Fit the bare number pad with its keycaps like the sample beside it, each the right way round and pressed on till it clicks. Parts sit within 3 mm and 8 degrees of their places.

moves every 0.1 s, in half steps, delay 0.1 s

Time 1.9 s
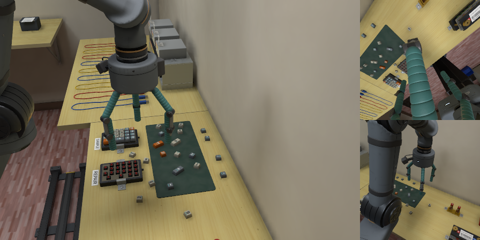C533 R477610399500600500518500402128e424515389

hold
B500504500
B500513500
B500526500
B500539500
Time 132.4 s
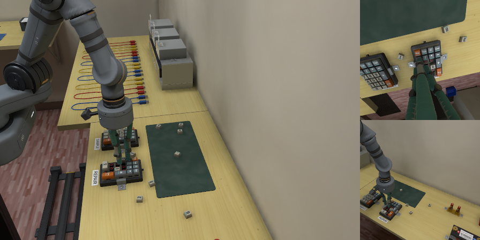C533 R454662443500600500565500424020e427537451

R500502500
R500502500500500500510
hold
R501500502500500500504
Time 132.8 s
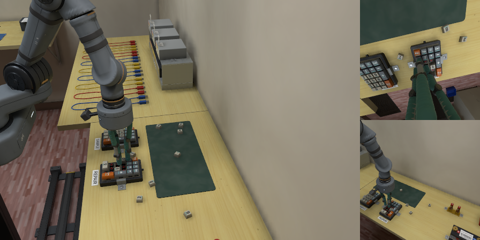C533 R454662443500600500565500424026e427537451

R503498501
R503496501
R500496500
hold
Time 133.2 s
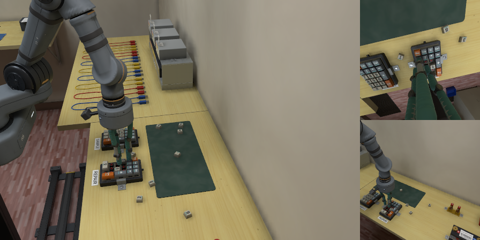C533 R455661444500600500565500424025e426536451

hold
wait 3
R500500500500500500481
hold
hold
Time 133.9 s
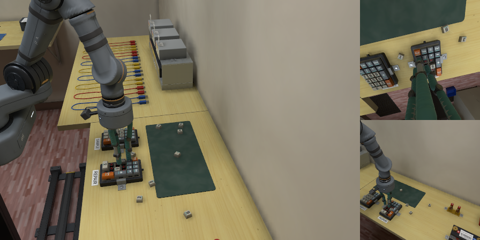C533 R455661444500600500565500424020e426536451

hold
hold
hold
R502502499
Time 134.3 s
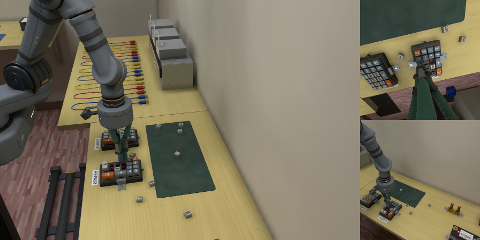C533 R455661444500600500565500424003e426536451

R502508499
R503512501501500502500
R503514501
R500514500
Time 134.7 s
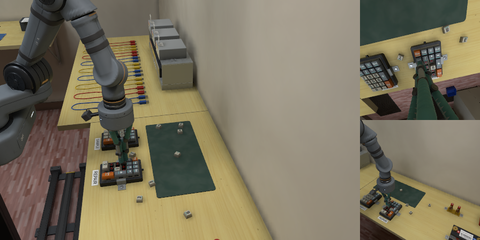C533 R455663443500600500565501424003e428537450

R500518500
R500520500
hold
hold
R500504500
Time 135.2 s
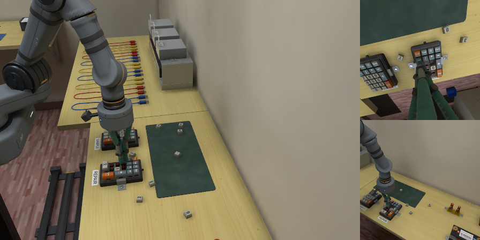C533 R455663443500600500565500424002e428537450

R503488498500498500524
R515478486501484497500
R531476471500468496500
R561488450500444493500
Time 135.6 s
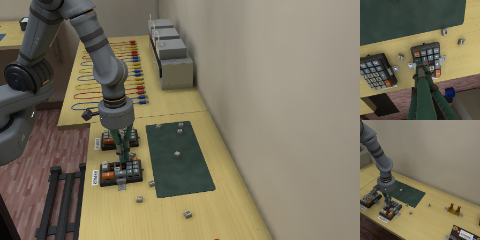C533 R457660441502600501572499430011e426536449

R583498436501426490500
R582502434500426488500
R566500444497436488500e528516459
R545508462498456489500e521520473
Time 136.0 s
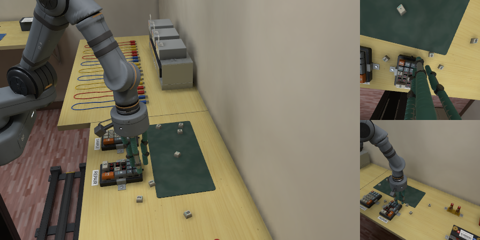C533 R473659428508600503596493474030e435539438

R526520481498474494500e520518480
R514524491498488497500
R504522495
R498516501
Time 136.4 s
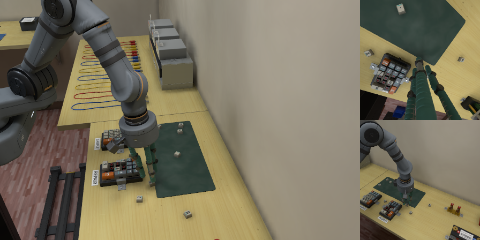C533 R479663424511599504599490492030e439542434

R498510504
R500506500
hold
hold
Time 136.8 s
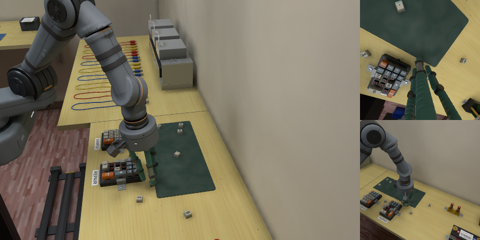C533 R479665424511599503599489491030e439543434

hold
R501506502498500501500
R503512501499500503500
R503514501499500503500
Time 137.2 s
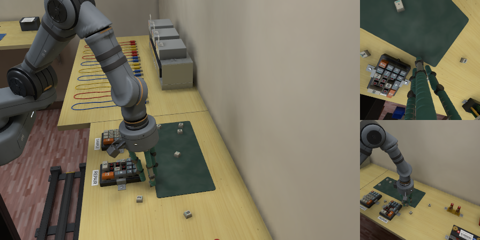C533 R479666424510599503599490491030e441544434

R502514499
R500508500
R500504500500500500488
hold
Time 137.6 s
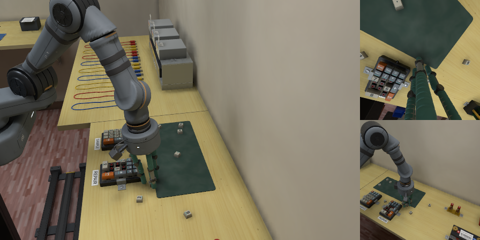C533 R479668424509600503599491491030e442545434

hold
hold
hold
hold
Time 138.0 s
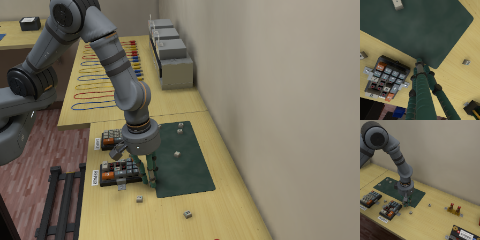C533 R479668424509600503599491491020e442545434

R500498500500500500497
R500482500500500500497
R498466501500502500497
R495456503500514500497
R492456505503532501500
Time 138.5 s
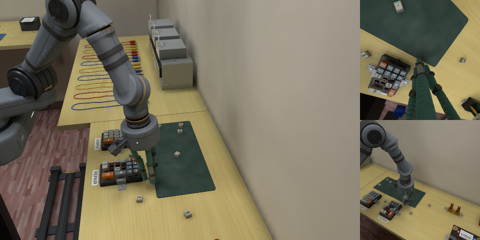C533 R479662425510599502599491487020e438541436

R486468509505556504500
R483486511508576505500
R481496512508584505500
R480500513506586506500
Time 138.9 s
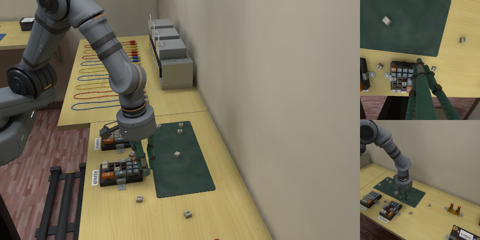C533 R475657427508600502579495438020e433539439

R480500513505584504500
R480500513505584504500
R481500512505586504500
R481500512505586504500
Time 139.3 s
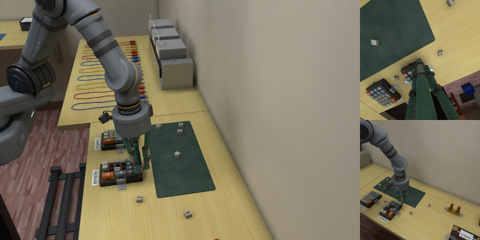C533 R471657429506600502525500403020e431538442

R480500513505584504500
R480500513505586504500
R480500513502586503500
R480500513502586503500
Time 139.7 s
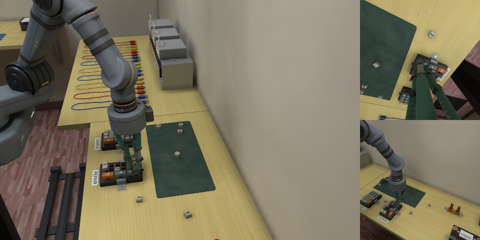C533 R466657432504600501461503408020e428538445

R480500513502586503500
R480500513502584503500
R480500513502584503500
R480500513501586502500
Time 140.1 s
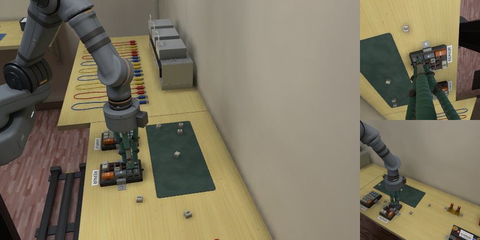C533 R462657435502600501413502450020e425538447

R481500512501586502500
R481502512501584502500
R483506511499576503500
R485508510499564503500
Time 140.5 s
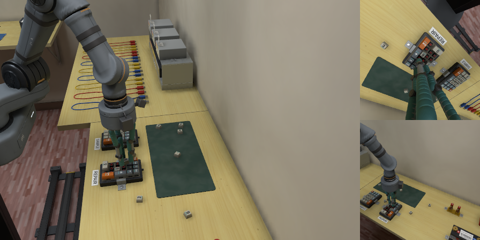C533 R458658438501600500401501510020e423538450

R490508506501544502500
R495508503501526502500
R498506501
R500502500500502500500
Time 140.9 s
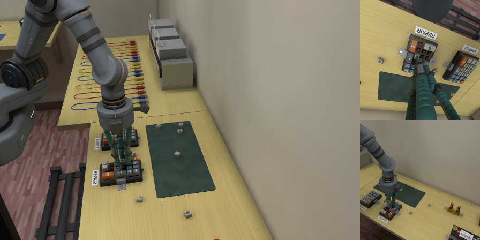C533 R456660438500600500406500533020e423538450

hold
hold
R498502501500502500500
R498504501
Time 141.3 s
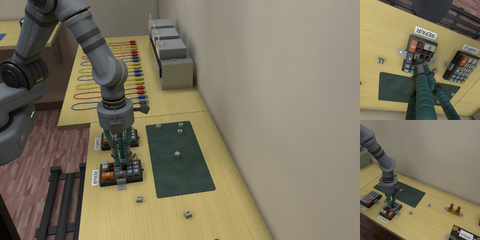C533 R456660439500600500406500534020e423538450

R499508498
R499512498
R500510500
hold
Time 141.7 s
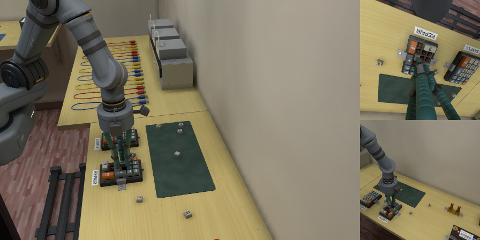C533 R456662438500600500406500534020e424539450

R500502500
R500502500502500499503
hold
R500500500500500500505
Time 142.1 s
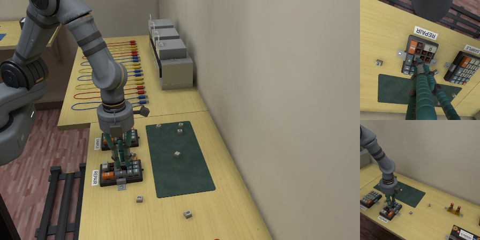C533 R456662438500600501406500534022e424539449

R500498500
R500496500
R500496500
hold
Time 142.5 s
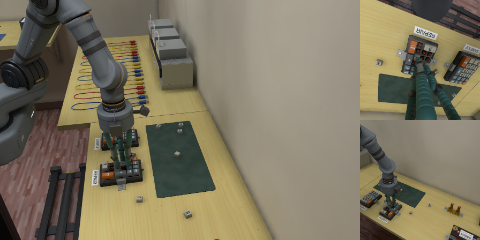C533 R456661438500600501406500534025e424539450

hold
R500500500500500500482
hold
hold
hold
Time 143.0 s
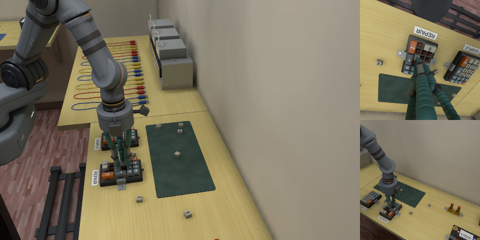C533 R456661438500600501406500534013e424539450

hold
hold
hold
R501504502
R499510503
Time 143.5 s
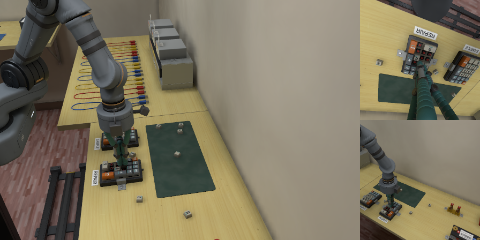C533 R456661438500600501406500534003e424539450

R499514503
R500514500
R501516502
R501520502498500501500
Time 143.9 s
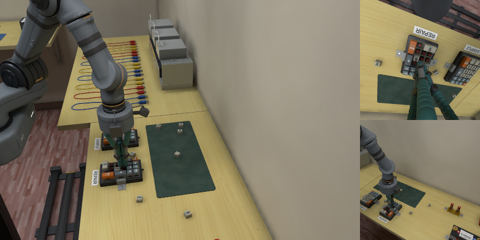C533 R456663439501600501406500534003e425540450

hold
R501520502500500500497
hold
hold
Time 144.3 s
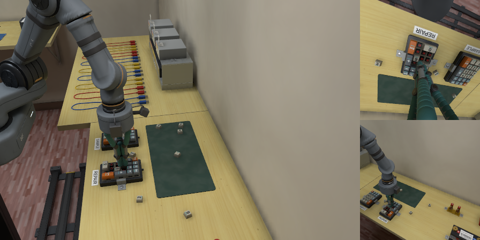C533 R456663439501600500406501534002e425540450

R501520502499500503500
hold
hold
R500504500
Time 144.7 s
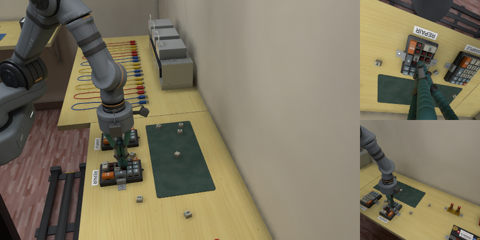C533 R456663439501600500406501534002e425540450

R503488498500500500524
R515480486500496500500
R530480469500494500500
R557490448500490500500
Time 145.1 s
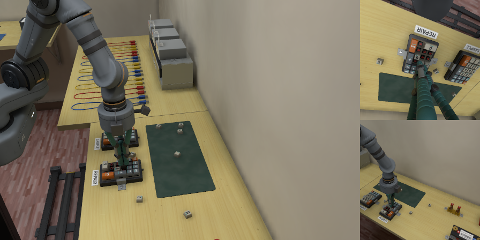C533 R458660437501600500405500532012e425539448

R579500431500486500500
R587502424500484500500e556536450
R584500423500484500500
R582500424499486498500
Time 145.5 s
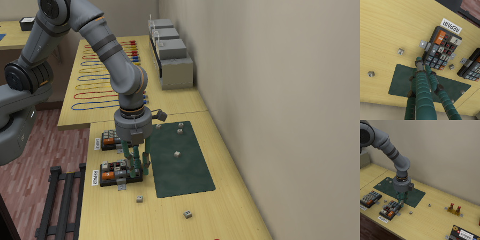C533 R475659422500600500403500522030e437546438

R587502424499486498500
R588510423501484497500
R583518426501484497500
R573522432501486497500
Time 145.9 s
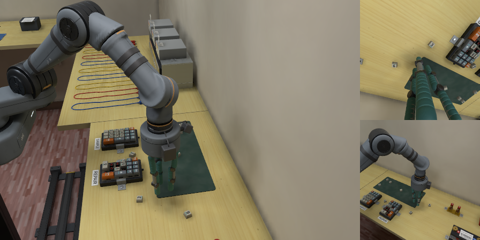C533 R494661405499600501401499511030e451556424

R564522443501490497500
R545518460498494497500
R527510478498496497500
R512504493
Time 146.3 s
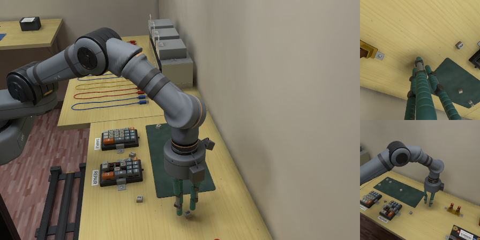C533 R506665395499600500400499504030e458565416

hold
hold
hold
R501506502
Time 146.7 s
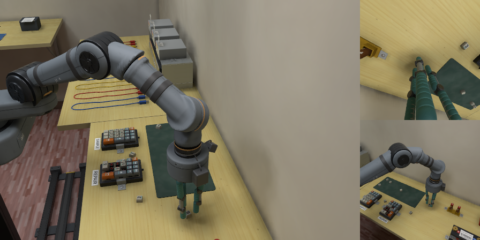C533 R507665394500600500400500503030e458566416

R501514502
R503516501
R502514499
R500510500
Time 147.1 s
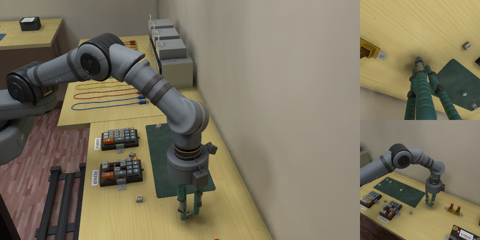C533 R507668394500600500400500503030e459567415

R500504500500500500488
R500502500
hold
hold
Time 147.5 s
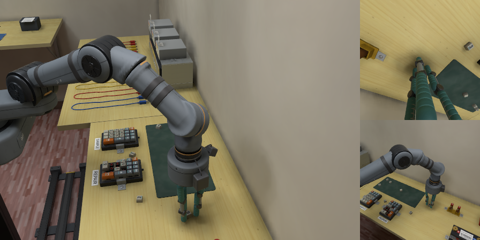C533 R507669394500600500400500503022e459568415

hold
hold
R500496500500500500497
R500482500500500500497
R497466502500500500497
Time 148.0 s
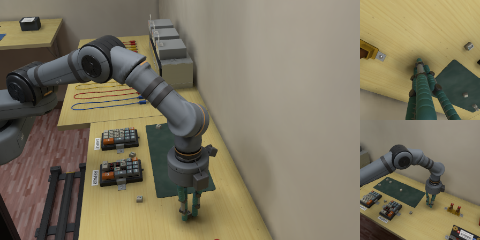C533 R507668394500600500400500503020e459567416

R479456516500502500497
R459454533500506500500
R432468557500512500500
R408484575501518502500
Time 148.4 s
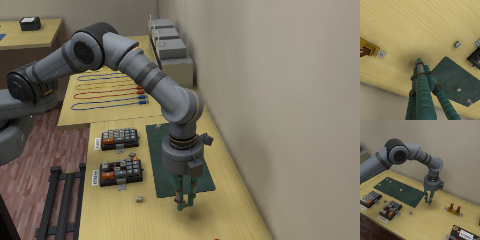C533 R501659399501600500400501507020e451556423

R397494584501520502500
R395498585499518503500
R395500585499518503500
R399502583501518502500
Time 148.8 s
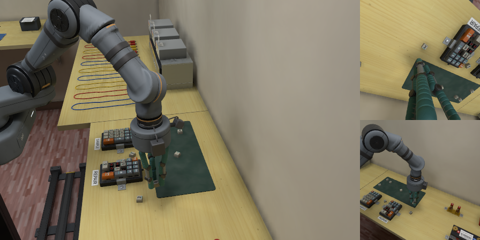C533 R478658417502600500402502521020e435544438

R408504575502516503500
R421508562500514504500
R448510542499510503500
R470508524501506502500
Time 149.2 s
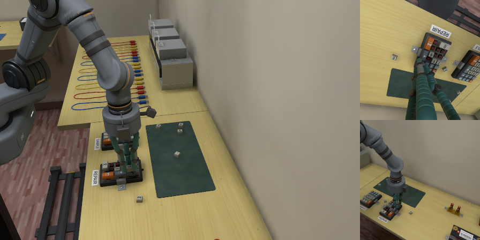C533 R459659432501600500405501532020e424539447

R488506510
hold
hold
hold
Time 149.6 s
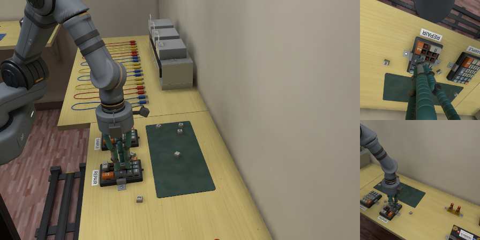C533 R457660434501600500406501533020e424539447

hold
hold
R500504500
R500508500
R500512500
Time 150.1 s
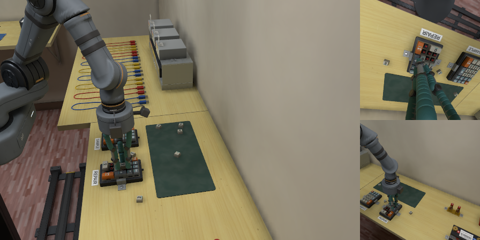C533 R457660434501600500406500533020e424539447

R500510500
hold
R500502500
hold
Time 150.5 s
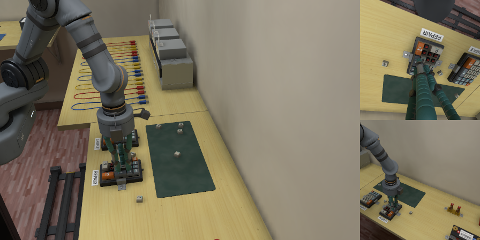C533 R457662434501600500406500533020e425540447

hold
R500500500500502500504
R500496500
R500494500
R500496500
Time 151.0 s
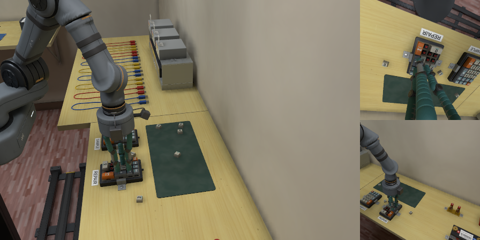C533 R457661434501600500406500534025e425539447

hold
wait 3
R500500500500500500482
hold
hold
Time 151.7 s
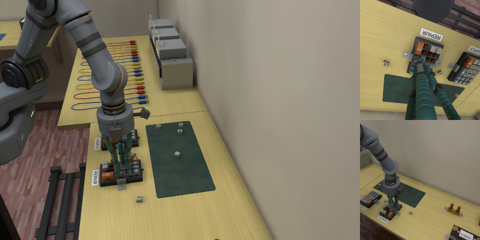C533 R457661434501600500406500534019e425539447

hold
hold
hold
R500502500
R499508503
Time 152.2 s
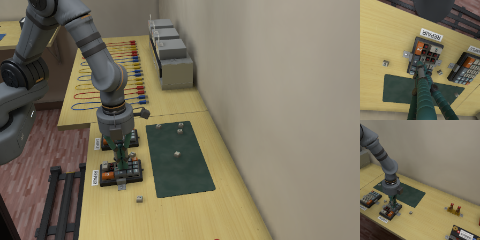C533 R457661434501600500406500534003e425539447

R499512503
R498514501
R500516500
R500520500
